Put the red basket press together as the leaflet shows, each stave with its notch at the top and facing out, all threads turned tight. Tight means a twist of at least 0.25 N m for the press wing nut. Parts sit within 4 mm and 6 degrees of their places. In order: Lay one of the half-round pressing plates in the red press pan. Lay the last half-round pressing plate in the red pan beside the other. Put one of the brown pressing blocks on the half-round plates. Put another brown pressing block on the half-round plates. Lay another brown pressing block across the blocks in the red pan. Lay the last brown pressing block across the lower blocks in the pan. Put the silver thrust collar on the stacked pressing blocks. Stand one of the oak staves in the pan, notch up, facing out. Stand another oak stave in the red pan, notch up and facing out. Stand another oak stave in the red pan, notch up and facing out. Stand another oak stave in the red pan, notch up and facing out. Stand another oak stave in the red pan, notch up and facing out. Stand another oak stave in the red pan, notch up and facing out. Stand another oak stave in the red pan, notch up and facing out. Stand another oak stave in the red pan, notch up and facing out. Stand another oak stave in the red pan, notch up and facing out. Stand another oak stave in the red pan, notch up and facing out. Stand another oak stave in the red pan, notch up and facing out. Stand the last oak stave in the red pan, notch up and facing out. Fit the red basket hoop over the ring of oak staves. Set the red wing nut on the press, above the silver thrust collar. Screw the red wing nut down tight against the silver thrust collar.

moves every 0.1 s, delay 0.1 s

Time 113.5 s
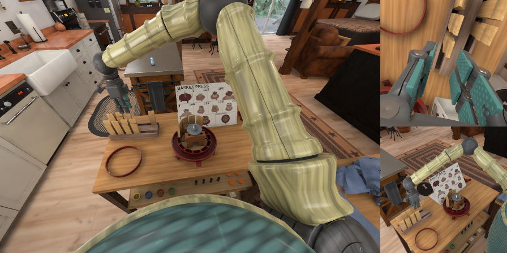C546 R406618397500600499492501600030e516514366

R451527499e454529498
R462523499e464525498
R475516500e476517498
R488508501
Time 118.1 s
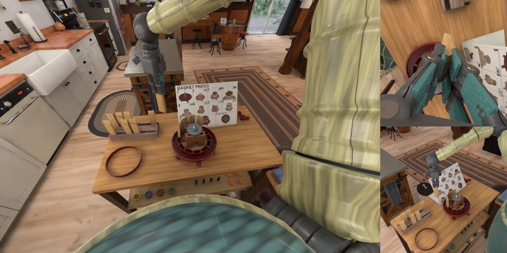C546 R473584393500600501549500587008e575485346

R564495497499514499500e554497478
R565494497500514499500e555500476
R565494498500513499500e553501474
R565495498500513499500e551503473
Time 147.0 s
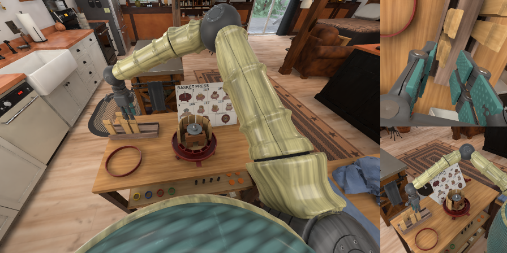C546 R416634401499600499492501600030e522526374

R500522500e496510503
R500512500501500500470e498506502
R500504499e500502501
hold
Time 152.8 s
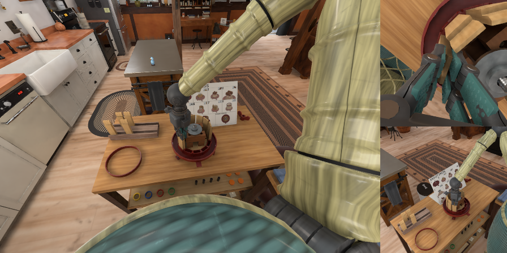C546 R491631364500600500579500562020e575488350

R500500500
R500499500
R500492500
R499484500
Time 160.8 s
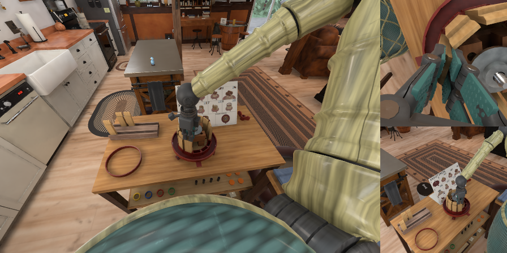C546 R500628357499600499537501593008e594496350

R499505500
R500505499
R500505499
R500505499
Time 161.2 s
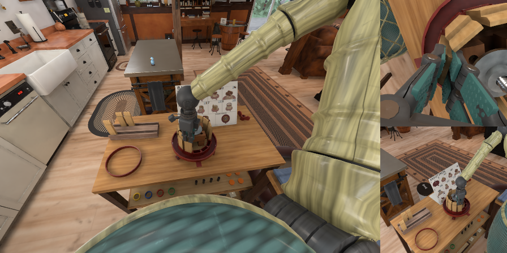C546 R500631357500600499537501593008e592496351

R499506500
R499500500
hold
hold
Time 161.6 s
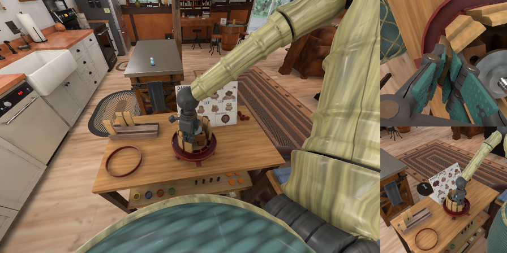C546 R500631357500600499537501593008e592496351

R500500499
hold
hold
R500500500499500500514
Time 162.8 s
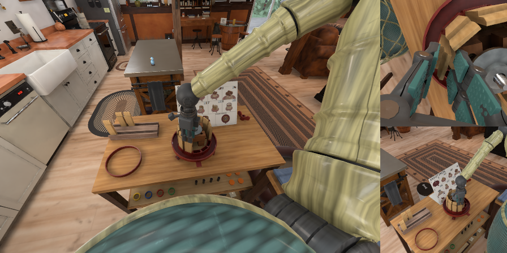C546 R499624358499600499537501593022e595494347

R462473523500495500500e477497507
R451488530500492500500e460503519
R446501532500492500500e452509525
R447507532500493500500e450513525
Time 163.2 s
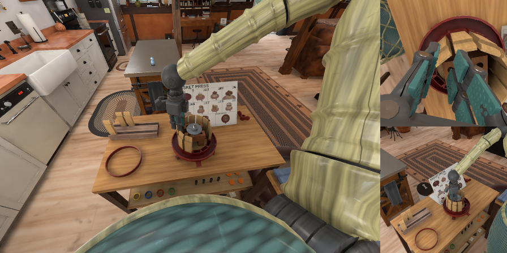C546 R482614369500600499529501596029e580494354

R448509531500493501500e451516524
R447510531501493501500e452518522
R446510532501493501500e452520520
R446510532501493501500e453522518
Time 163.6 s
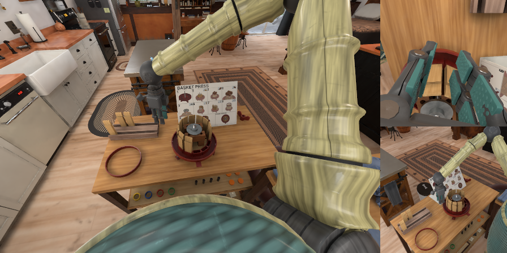C546 R459618383500600498519502598030e559502364

R447510532501493501500e453523516
R448510531501493501500e453525514
R447509531501493501500e453527512
R447510532501493501500e452529511
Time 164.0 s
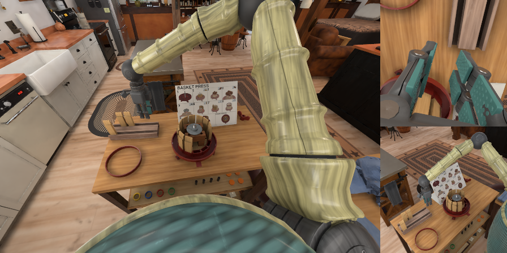C546 R434622399500600498507502600030e539513370

R447510532501493501500e451530508
R448510532501493501500e451532505
R450509530501494501500e453534503
R457508525502495501500e458530501
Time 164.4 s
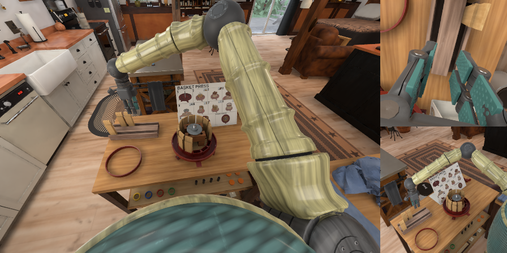C546 R415625411500600498498502600030e518527373

R470507518502496500500
R482504510
R493501504501499501500
hold
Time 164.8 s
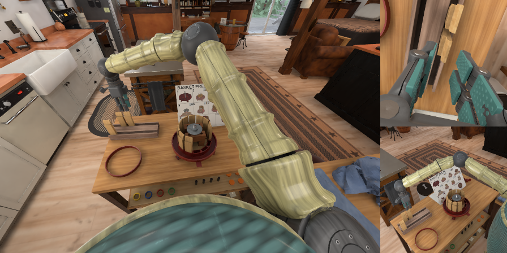C546 R403627418500600499494501600030e508534372

hold
hold
R498508499501500500500
R498517499501499500500
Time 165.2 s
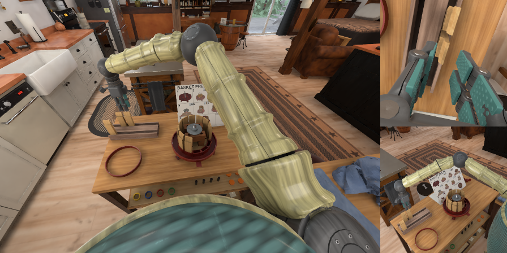C546 R403629418499600500493500600030e508534373

R499525499
R499527500
R500521499e498511503
R500512499501500500470e500508503
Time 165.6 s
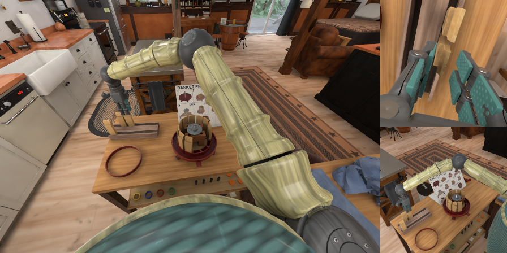C546 R403638418499600500492500600030e506539373

R500505500e500503501
R500501500500500500500
hold
R500498500
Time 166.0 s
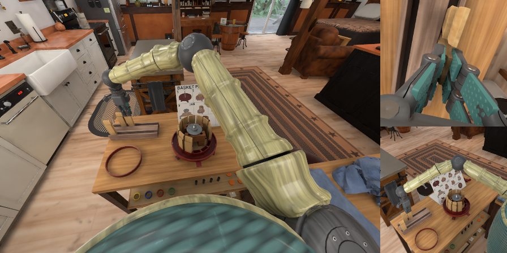C546 R403641418499600500492500600008e506540374

R500491500
R500481499
R501464499
R504451497e510475495
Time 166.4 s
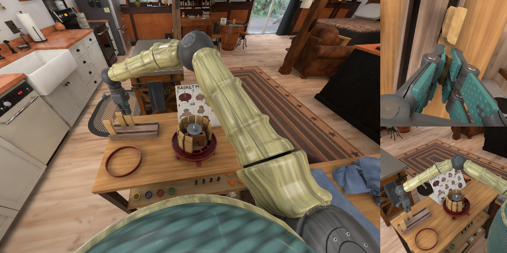C546 R403635417499600500492500600008e507535372

R518451490e525468496
R534461481e539464497
R547470475499499500500e550463497
R552477471e554466496
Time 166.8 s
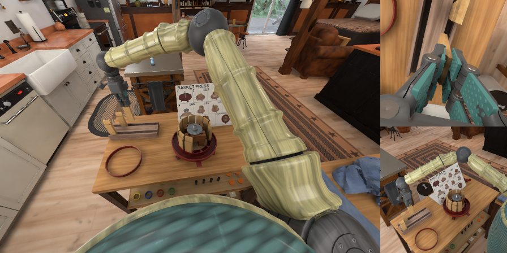C546 R413616412499600501492499600008e523519371

R553481469499499499500e555470495
R553482469e554473492
R553481470499499499500e553475489
R553481470499499499500e554477487
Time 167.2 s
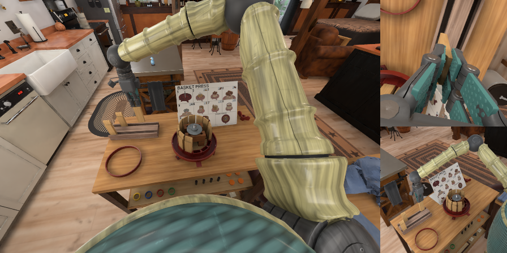C546 R435607398499600501491499600008e547506367

R554481470499499499500e554480486
R554482470e554483484
R553481470499499499500e555485482
R553481470e555488480
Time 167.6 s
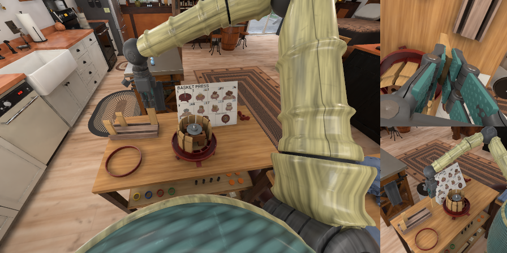C546 R458599385499600501489499599008e571498359

R553481470499499499500e556491478
R554481469e556495476
R554481470499499499500e557498474
R554482470e557502472
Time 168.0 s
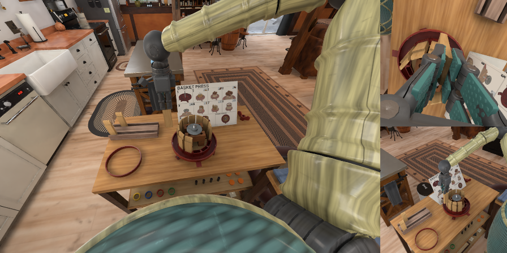C546 R484590370499600501487499599008e597496348

R553482469499499498500e557506471
R552485470e555511471
R546502474e549516478
R538524479499499499500e537521489
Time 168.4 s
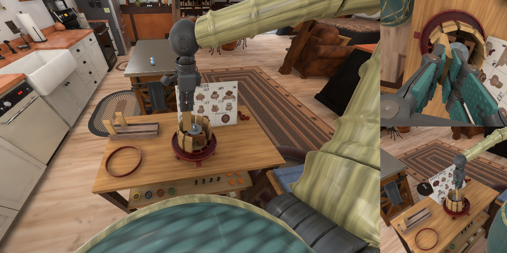C546 R503584359499600501486499599008e621500336

R521545489e516520504
R506558497e497516517
R499560500e488514523
R499555500e488514522
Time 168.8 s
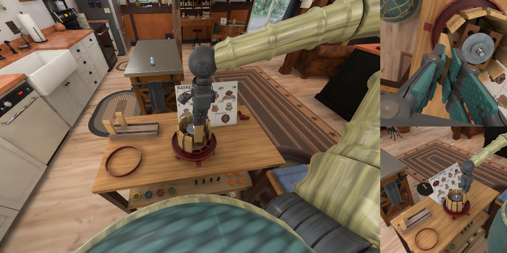C546 R511608354500600499486501599008e623508342

R500541499e491511516
R500525499e494507510
R499511500
hold
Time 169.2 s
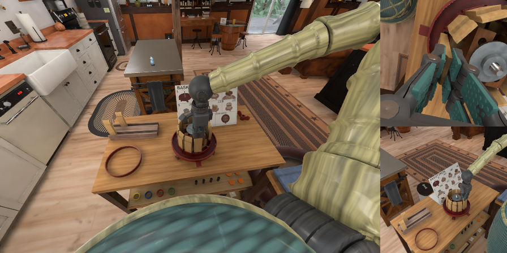C546 R511620354500600500486500599008e619511347

hold
hold
R500500500
R499501502
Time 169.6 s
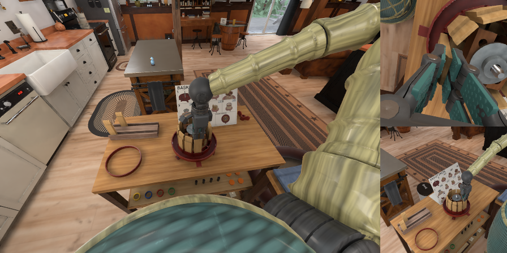C546 R511621354500600500486500599008e619511347

R499502504
R499502505
R499502503501500500500
R499503501
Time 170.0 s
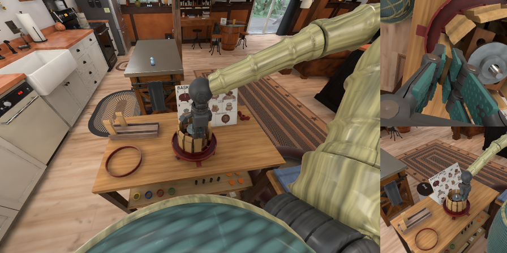C546 R511622356500600500486500599008e619512348

R499504499
R499505499
R500506500
R500505500
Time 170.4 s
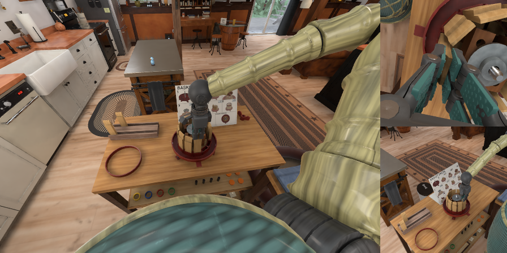C546 R511624356500600500486500599008e618512349

R500505500500500500500
R500505500
R500506500
R500506500
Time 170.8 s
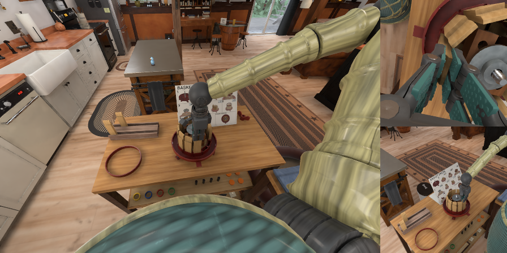C546 R511626356500600500486500599008e617513350

R500505500
R500505500e499504504
R500505500
R500506500
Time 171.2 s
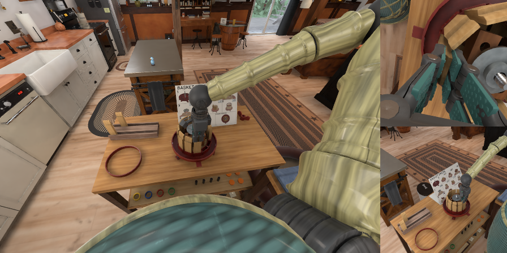C546 R511629356500600500485500599008e617515351

R500506500
R499505500
R499505500
R500500500
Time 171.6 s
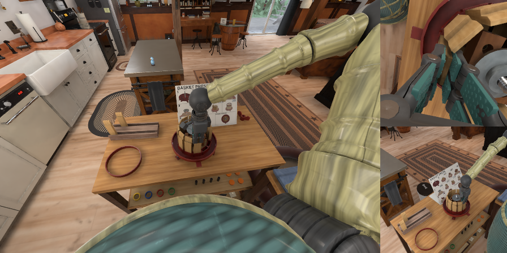C546 R511631356500600500486500599008e616515352

hold
R500500500
hold
hold
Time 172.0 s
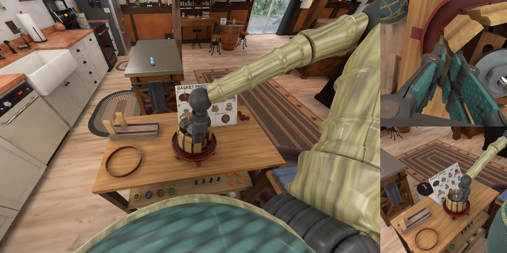C546 R511631356499600500486500599008e616515352

hold
R500500500500500500514
hold
hold
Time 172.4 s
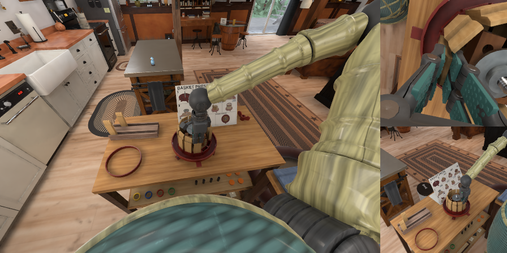C546 R511631356499600500486500599022e616515352

hold
R499499499
R499493500
R499484500
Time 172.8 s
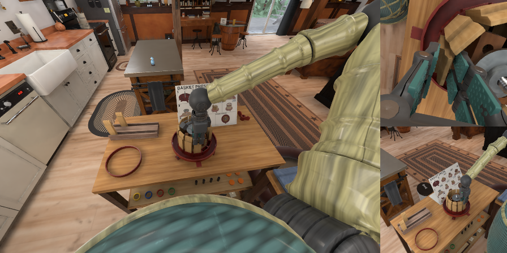C546 R511631356500600500486500599022e616514351

R492471504
R481459509500500500508e491483494
R465464516e472482505
R451480523500501499500e452483517
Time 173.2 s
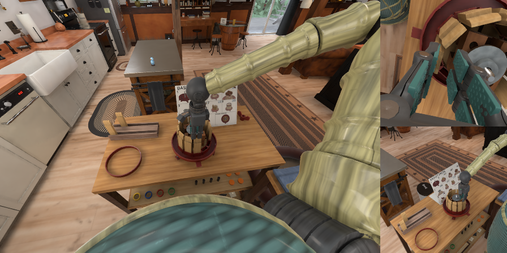C546 R505617359499600500486499599028e611508350

R442496527e440488524
R441504527500501500500e439496525
R442507527500501501500e440501524
R442508527e442505522
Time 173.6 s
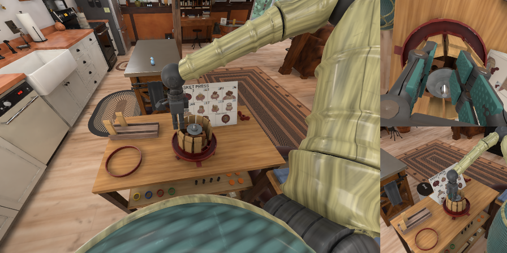C546 R482615371501600500487500599030e585504360

R441509528500501501500e443508520
R441509528e443511518
R441509528501501501500e445513515
R442508528501501501500e446516513
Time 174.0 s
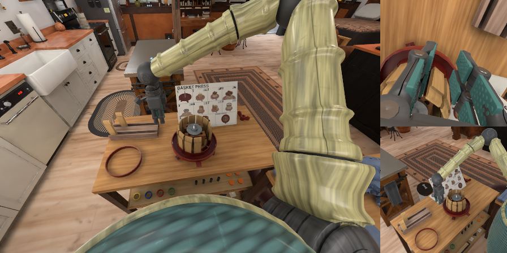C546 R457619383501600499488501599030e560509368

R442508528501501501500e446518511
R441508528501501501500e446520509
R442509528501501501500e446522507
R442509528501501501500e446524504
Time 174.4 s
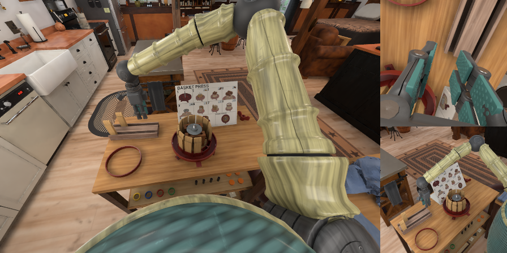C546 R429622397501600499490501600030e536518372

R442508528501501501500e445527502
R442509528501501501500e444529499
R444509527501501501500e445530496
R446508526501501501500e446533494
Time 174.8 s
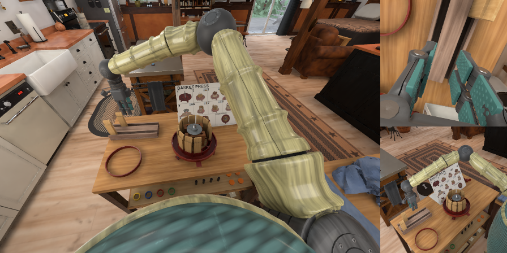C546 R407625408500600499491501600030e511531372

R457506521e456529493
R472505514
R487503507
R496500503
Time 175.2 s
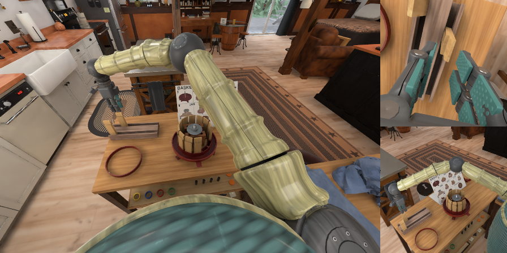C546 R391628416500600499492501600030e497540370

R500500501
hold
hold
hold
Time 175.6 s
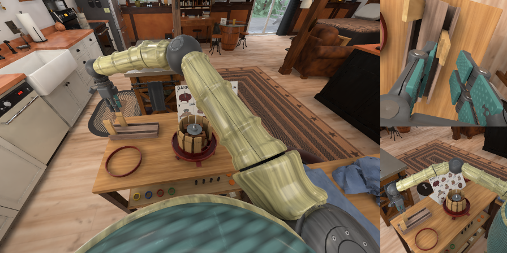C546 R390628417499600500492500600030e497540370

hold
R501500500
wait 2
R500508500500501500500
R500517500
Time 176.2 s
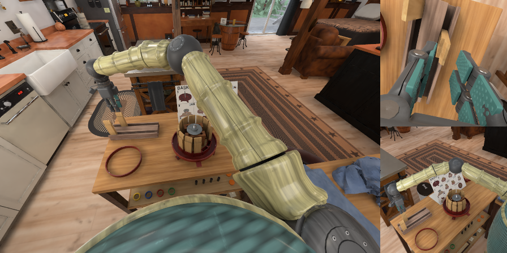C546 R391628417499600500492500600030e497541370

R499524500
R499526500
R500520500
R500511500500500500470
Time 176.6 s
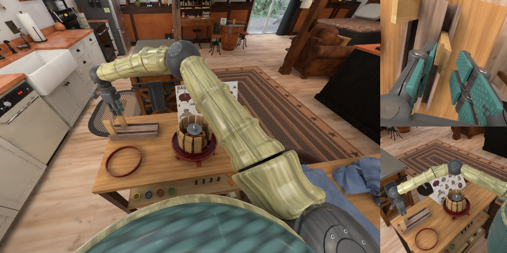C546 R391638417500600500493500600030e496545371

R500505499e501504501
Re502504502
R500500500
hold
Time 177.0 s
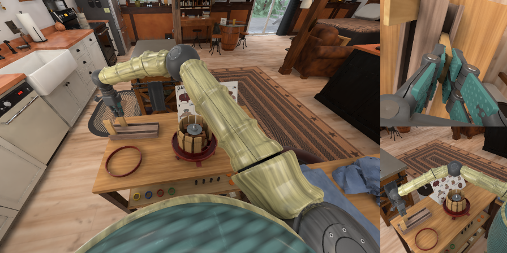C546 R390641417500600499493500600008e496547371

hold
R500498500
R500491500
R500481500
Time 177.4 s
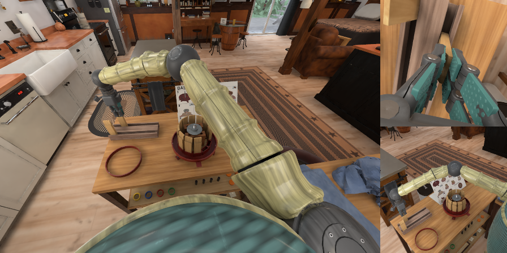C546 R391638417500600500493500600008e496546371

R500465499
R502452498e506476496
R510445496500499500500e516469497
R521449492500498500500e526465499
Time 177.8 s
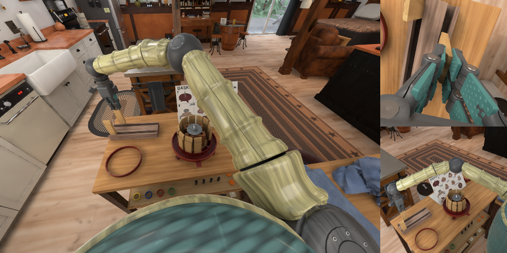C546 R392621416500600500492500600008e500535370

R536461485500495500500e541464503
R548475479499493499500e553467505
R555483477499493499500e558470504
R556485477499493499500e558473502
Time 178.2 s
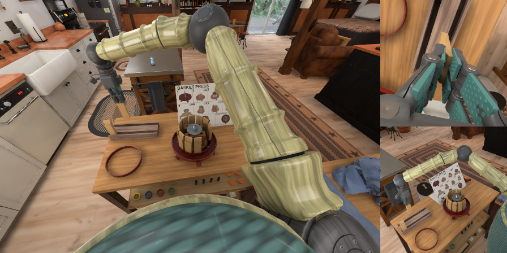C546 R411608408499600501484499599008e521520371

R556486476499493499500e559477500
R556486476499493499500
R557487476499493499500
R556486476499493499500e558486494
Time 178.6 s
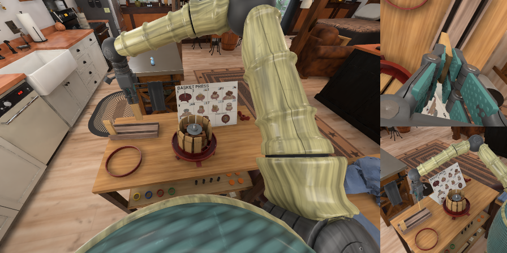C546 R435601397499600501474499596008e547510369

R556486476498492499500
R556487476498492499500
R556487476499493499500e557492487
R556486476500493499500e557495485
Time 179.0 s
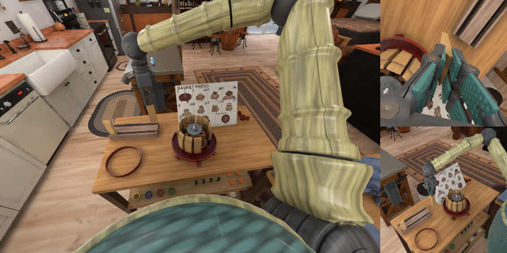C546 R459596387499600500463499593008e572505364

R556486476499493499500e558498483
R556487476499493499500e558501481
R557487476499493498500e558505480
R556486476499493498500e558508478
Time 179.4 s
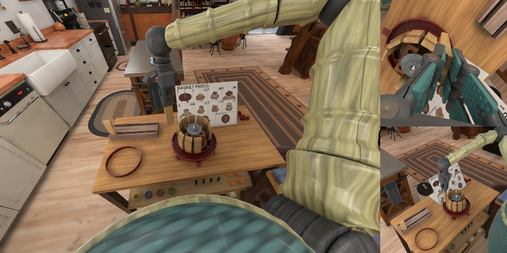C546 R483589376499600500453499588008e598506356

R555486476499493499500e558511475
R555486477499493499500e558514473
R556487477499493499500e556518472
R554491477499493499500e554523472
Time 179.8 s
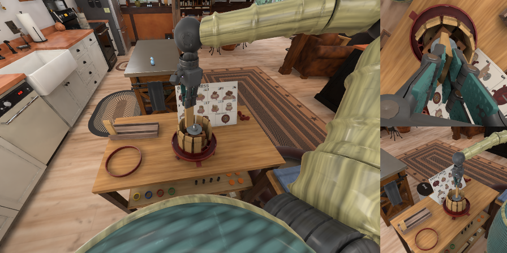C546 R507583366499600500444499583008e624512344

R546511480500494499500e545529479
R535533484500495498500e533532489
R519550492
R506558498
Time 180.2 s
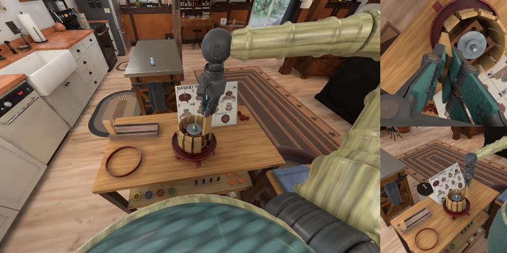C546 R522595359500600500438500579008e639524338

R499558499e498517514
R499553499e497518514
R500539500
R500524499
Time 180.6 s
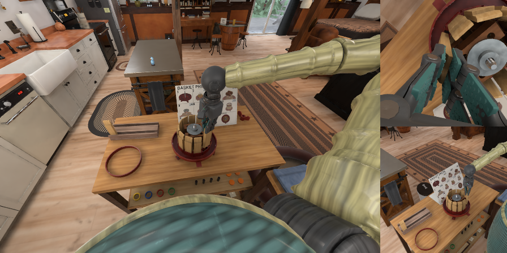C546 R522617359501600500438501579008e637531344

R499511499
hold
hold
hold
hold
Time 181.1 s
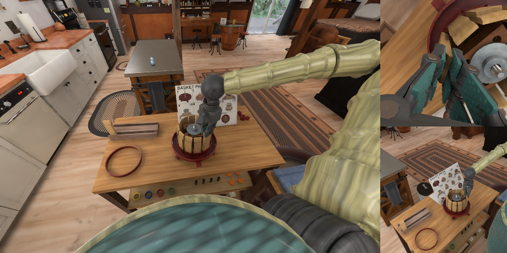C546 R522620359501600500438500579008e637532344

R499501501
R498502503499500500500
R497503504
R497503504
